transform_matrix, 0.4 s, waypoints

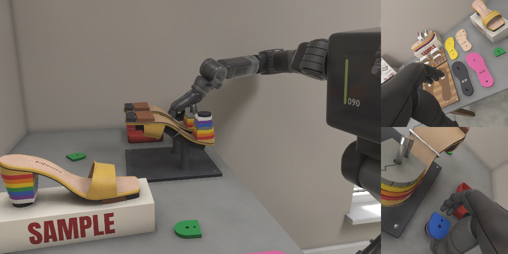R 387 -446 44, 0 0 -100, 99 -12 0, 58, tips 15 10 125, 24 84 126, 7 83 126, -10 40 66, -21 39 59. L 324 264 316, 0 0 -100, -100 0 0, 96, tips 15 12 123, 21 -106 124, 4 -106 125, -13 -107 122, -28 -104 102. Base. Camera 708 534 343, -32 -91 -27, -94 33 1
right matrix: 0.116 0.993 0.002 0.387 0.993 -0.116 0.002 -0.446 0.002 0.002 -1.000 0.044; gripper: 0.058; thumb: 0.015 0.010 0.125; index: 0.024 0.084 0.126; middle: 0.007 0.083 0.126; ring: -0.010 0.040 0.066; little: -0.021 0.039 0.059
left matrix: 0.001 -1.000 -0.002 0.324 -1.000 -0.001 0.000 0.264 0.000 0.002 -1.000 0.316; gripper: 0.096; thumb: 0.015 0.012 0.123; index: 0.021 -0.106 0.124; middle: 0.004 -0.106 0.125; ring: -0.013 -0.107 0.122; little: -0.028 -0.104 0.102
base: 0.000 0.000 0.000

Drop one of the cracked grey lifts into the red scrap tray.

right matrix: 0.115 0.993 0.001 0.388 0.993 -0.115 0.002 -0.425 0.002 0.001 -1.000 0.143; gripper: 0.060; thumb: 0.015 0.009 0.125; middle: 0.007 0.084 0.126; ring: -0.010 0.041 0.066
left matrix: 0.001 -1.000 -0.001 0.324 -1.000 -0.001 0.000 0.264 0.000 0.001 -1.000 0.316
